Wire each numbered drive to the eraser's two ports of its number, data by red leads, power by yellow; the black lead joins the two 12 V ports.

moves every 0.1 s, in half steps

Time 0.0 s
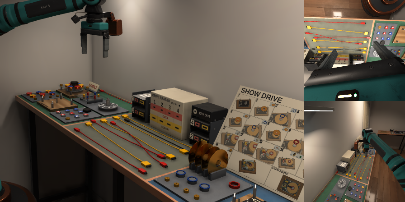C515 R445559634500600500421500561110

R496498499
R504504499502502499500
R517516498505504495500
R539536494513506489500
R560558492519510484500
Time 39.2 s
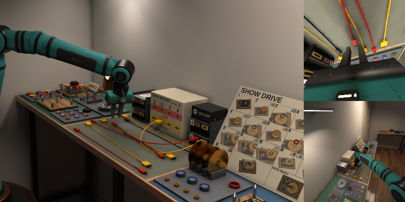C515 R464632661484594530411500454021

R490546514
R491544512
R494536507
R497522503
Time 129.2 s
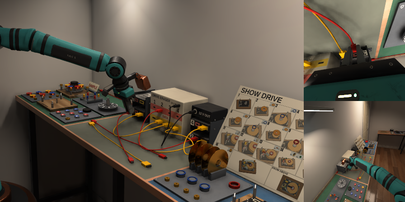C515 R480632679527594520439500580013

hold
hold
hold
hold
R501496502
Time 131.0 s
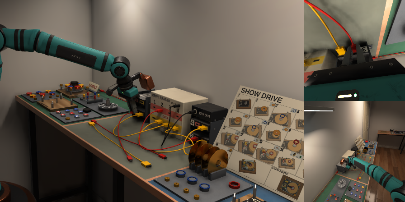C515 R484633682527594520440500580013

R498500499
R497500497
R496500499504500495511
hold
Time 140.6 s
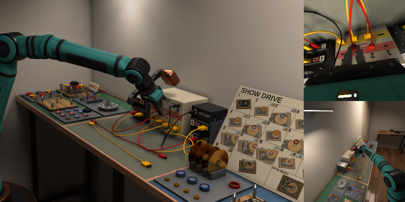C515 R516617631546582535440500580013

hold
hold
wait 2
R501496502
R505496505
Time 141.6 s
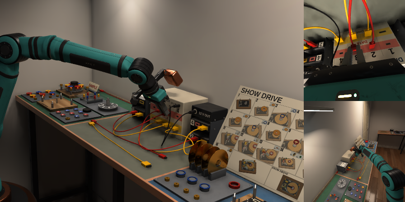C515 R519618633546582534440500580013

R514498516
R518498517
R516500517
R515500514
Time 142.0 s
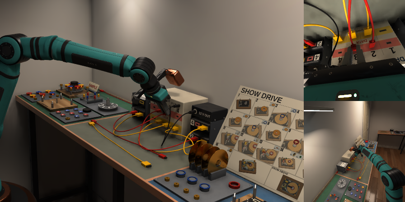C515 R520618634545583534440500580013

R515500514
hold
hold
R505500504
R497500497
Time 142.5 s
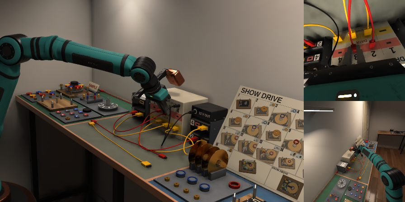C515 R520617634544583534440500580013

R497500497
R497500497503500497511
R498500501
R499500502502500501500
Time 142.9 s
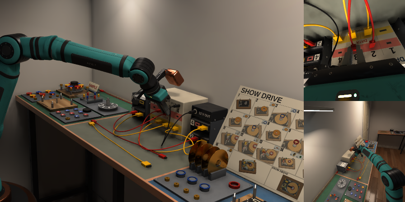C515 R520618634546582535440500580013

hold
hold
hold
hold
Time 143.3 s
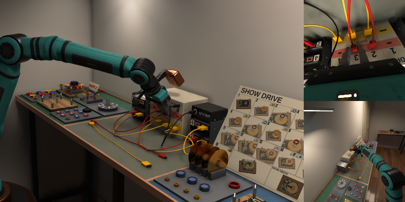C515 R521618635546582535440500580024

hold
hold
hold
hold
R488482492500498500500
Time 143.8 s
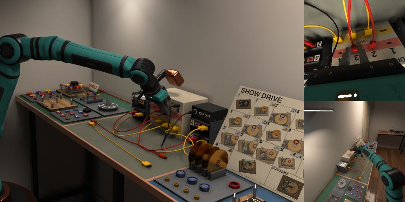C515 R521618634546582535440499580024

R477464487498496499516
R452440479498488499500
R430428477498478501500
R409440483498468501500
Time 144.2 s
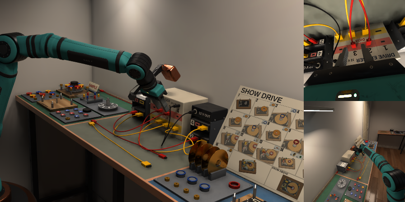C515 R515611632544582537436500577040

R398464495497460503500
R395496511497454503500
R397514519497452503500
R399526526497452503500
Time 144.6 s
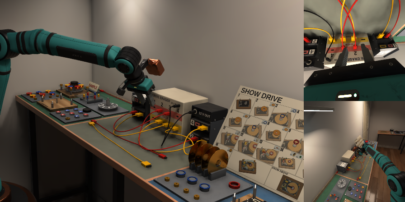C515 R499608632533583544419501559040

R399528528497452503500
R400530531495450505500
R400530533495450505500
R401530535495450503500
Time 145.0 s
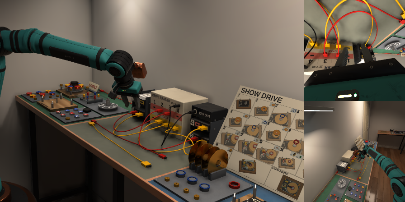C515 R483613637519585549406501535040

R403530536495452503500
R403530538496452501500
R405532538495452503500
R404534540496450501500
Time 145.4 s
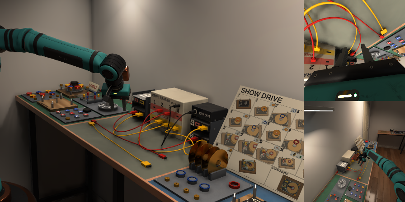C515 R467618643505587550400501508040

R405532542496450501500
R407532545496450501500
R409532545496452501500
R414534543496456501500
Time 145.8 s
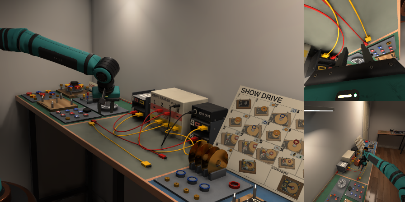C515 R452624651491588547402501480040

R417532539496458501500
R429530532496466499500
R444524524498474499500
R465516513498486499500
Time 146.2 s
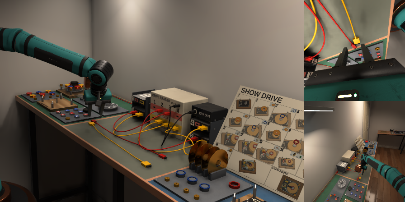C515 R441629657482589542408501460040

hold
hold
hold
hold
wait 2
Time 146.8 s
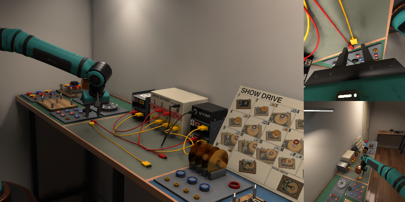C515 R439630658481589541409500458040

R496508505500500500490
R493520511
R491538516
R491546516500502500500
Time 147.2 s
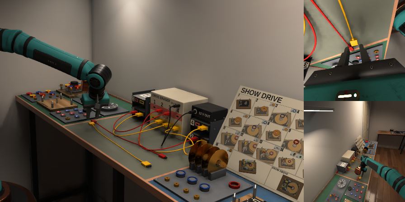C515 R438634659481589541409500458030

R492546512
R494538507
hold
R498510499
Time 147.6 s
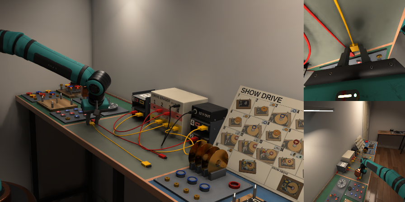C515 R438640661481589541409500459030

hold
R498500499500500500470
hold
hold
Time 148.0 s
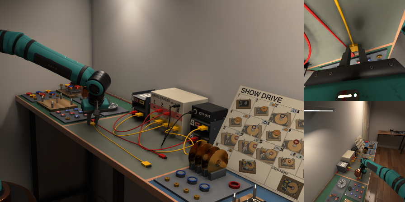C515 R438640661481589542409500458022

hold
hold
R496500499
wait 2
R498488499500506500500
R500474500500514500500
R508458500500524500500
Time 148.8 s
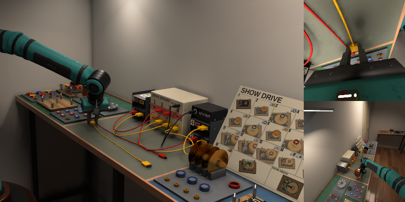C515 R438639661483589542407500462022

R518448503500534500500
R532448505500542500500
R542452505500546500500
R550460506500548500500
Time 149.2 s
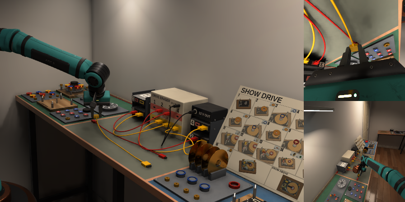C515 R443631661492589545401499485022

R554464507501548498500
R556468507501548498500
R556468509501548498500
R558468508501548498500
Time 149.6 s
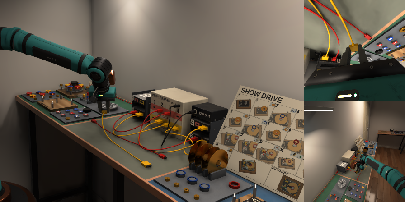C515 R453626663505589545401499512022

R558470508501548498500
R558470508501548498500
R556470507501548498500
R556470507501548498500
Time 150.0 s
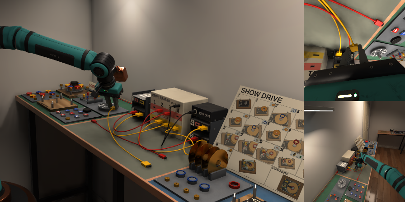C515 R463621664517589542408499539022

R556470507501548498500
R558470508501548498500
R558472510501546498500
R557476512501544498500
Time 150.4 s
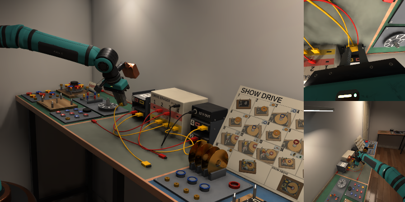C515 R473617665528589536422500562022

R555482513500542500500
R554492521500538500500
R554500529500532500500
R547504534501524498500
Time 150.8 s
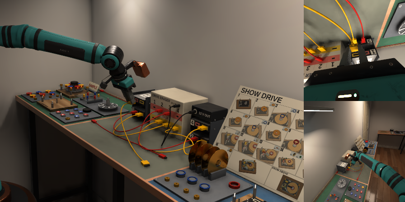C515 R482616668534589529436499577022

R538504529
R522500518
hold
hold
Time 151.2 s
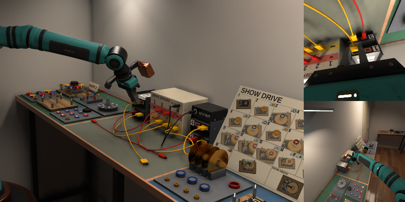C515 R487617671536589528440499580022

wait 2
R498498499
hold
R501498502
R506498508498502499500
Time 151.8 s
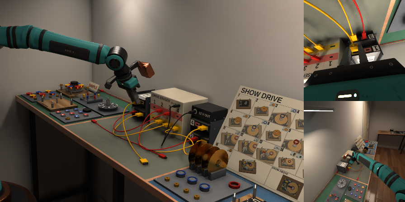C515 R487617672536589528440500580022

R508498510
R509498511
R509498511
R513498512502500499500
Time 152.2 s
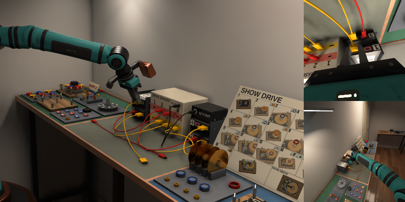C515 R488617673536590526440500580022

R517500515503500497500
R521502520506500493500
R523502521
R525502523
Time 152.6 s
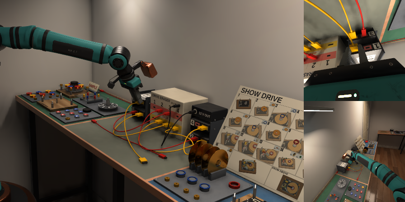C515 R490617674536589527440500580022

hold
hold
R508502508
R498502499
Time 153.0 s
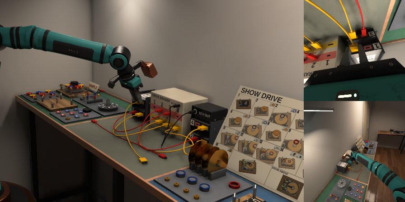C515 R490617674536589527440500580022

R497502497
R496502499504500495511
R498502501
hold
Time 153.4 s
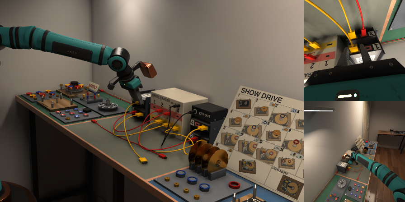C515 R490618675538588529440500580033

hold
hold
hold
hold
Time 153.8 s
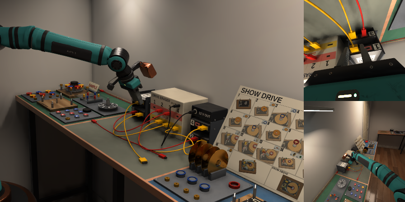C515 R490618674538588529440500580033

hold
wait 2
R491480493500504500500
R484464481500508500507
R479452457501520498500
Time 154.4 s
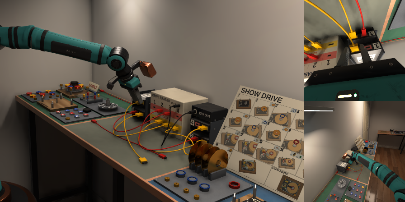C515 R489616673539588528441500581035

R477454432501532498500
R484468415501542498500
R491484404501546498500
R498500402501548496500
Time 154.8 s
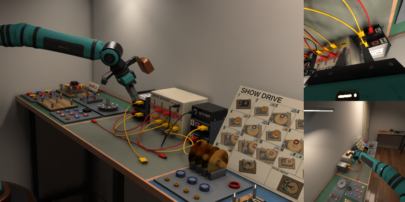C515 R486611661544587520459500591040

R500506402501550496500
R500508402501550496500
R502508403499550496500
R504510402499550498500
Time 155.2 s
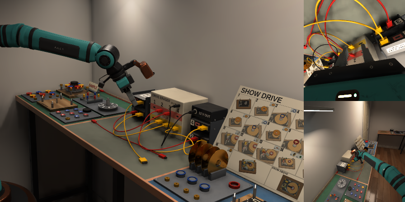C515 R486612645550586508486499599040

R504510402499550498500
R506510402499552498500
R506510404499550498500
R506512404499550498500
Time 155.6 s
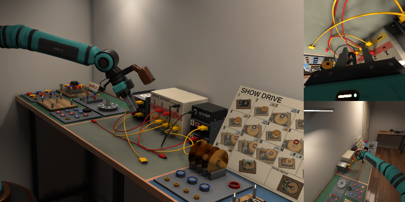C515 R488614629551586493514499599040

R508514403497550495500
R508516403497550495500
R509518405497550497500
R509518405497550497500
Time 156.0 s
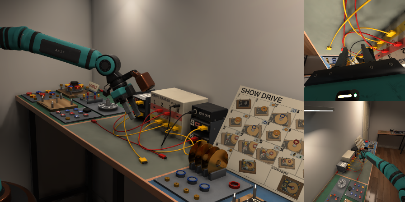C515 R489617613549585478541499591040

R511520406497550497500
R511520406497552497500
R514522404497552497500
R515522407498550499500
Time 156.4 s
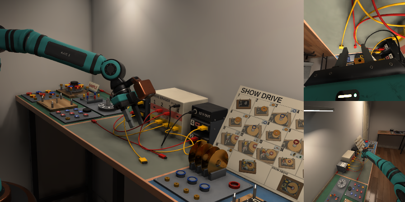C515 R491621598542584464566499575040

R515522407496550499500
R515520407496550499500
R515522409496550499500
R514524412496546499500
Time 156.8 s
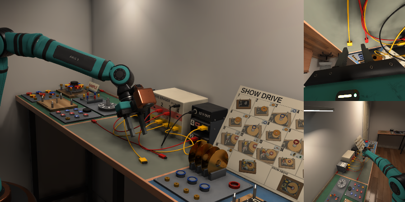C515 R494625582530583453584500554040

R514526419496542499500
R509524430496534499500
R505520445498526499500
R501512467
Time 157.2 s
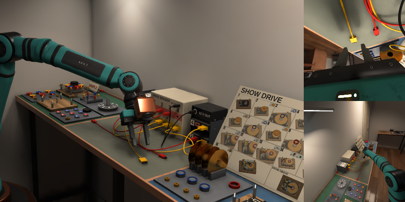C515 R496629570520582447594500535040

hold
hold
hold
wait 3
R502508494
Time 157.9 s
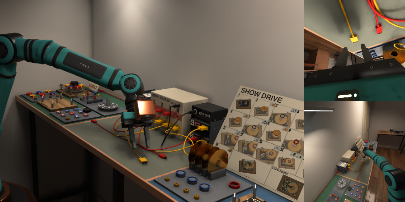C515 R496630568518582446595500532040

R505520491500496500500
R506536485500494500500
R506546485500492500500
R503544488501494498500
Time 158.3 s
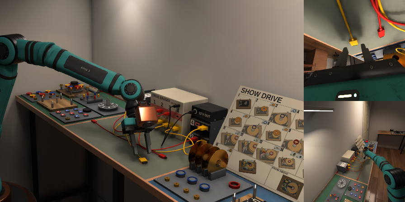C515 R497636566520582447594500535040

R502538494
R499522498
hold
hold
